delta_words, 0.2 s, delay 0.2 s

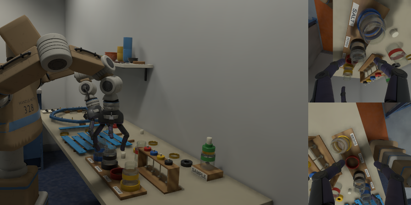R -148 365 1024, 0 100 0, -99 0 -13, 72, tips 0 -45 146, 0 44 147. L -206 393 1218, 36 89 -28, 61 0 79, 72, tips 0 44 146, 0 -44 146. Base. Camera 527, 1 18 98, 100 -4 0

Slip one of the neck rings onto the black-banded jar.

R right 0 close 1t500500500i500501500 L left 35 up 22 away 91 tipaway 7 tipleft 10 open 1t500501500i500500500 B500500500
